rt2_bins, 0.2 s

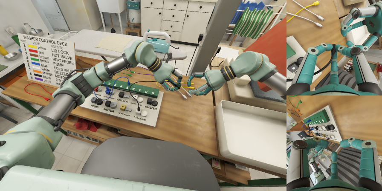R 503 -174 980, 0 70 -71, -87 -35 -35, 33, tips 0 -25 133, 21 12 132, -21 12 133. L 509 -107 996, 1 -71 -71, 0 -71 71, 7, tips 0 11 145, 12 -6 146, -9 -6 146. Base. Camera 102 7 1407, 62 7 -78, 12 -99 0

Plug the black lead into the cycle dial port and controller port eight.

0 136 108 129 111 146 105 195 128 128 128 128 128 128 128 128 128 148 160 124 173 129 128 215 128 128 128 128 128 128 128 128 128 128 128 128
